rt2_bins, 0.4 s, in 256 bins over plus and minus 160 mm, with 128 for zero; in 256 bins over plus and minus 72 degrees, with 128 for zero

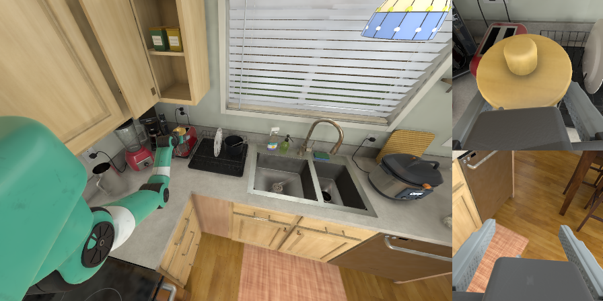R 535 -200 277, 84 0 -54, 0 -100 0, 80. L 110 845 342, 19 84 -51, 98 -22 0, 70. Base. Head 78 42. Camera 217 82 884, 16 73 -67, 98 -21 0

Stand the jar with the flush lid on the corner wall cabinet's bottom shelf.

0 128 128 128 128 128 128 0 128 165 189 130 128 131 65 128 128 128 128 128
